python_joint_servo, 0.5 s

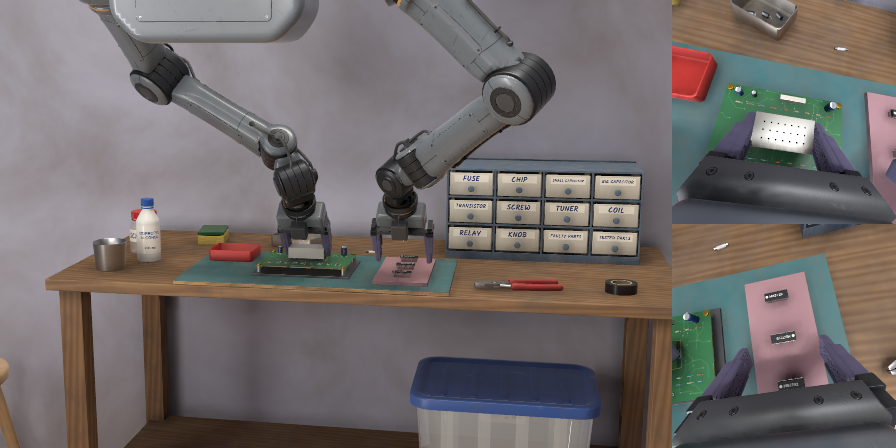R joints -9 51 -46 109 4 -47 -119, 355 -273 816, 52 0 -86, 0 -100 0, 94. L joints 51 0 -114 79 -35 -71 -31, 385 -65 815, 63 1 -78, 1 -100 0, 75. Torso joints 560. Base. Camera -1628 -505 1260, 97 18 -19, 19 -98 0
right.servo_j([-0.157, 0.895, -0.807, 1.896, 0.078, -0.824, -2.076])
right.gripper.move(0.094)
left.servo_j([0.885, 0.006, -1.997, 1.385, -0.615, -1.241, -0.545])
left.gripper.move(0.075)
torso.move(0.560)
base.move(0.000, 0.000, 0.000)

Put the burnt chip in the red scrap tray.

right.servo_j([-0.156, 0.894, -0.808, 1.894, 0.079, -0.823, -2.077])
left.servo_j([0.882, 0.021, -1.964, 1.414, -0.645, -1.262, -0.547])
left.gripper.move(0.065)
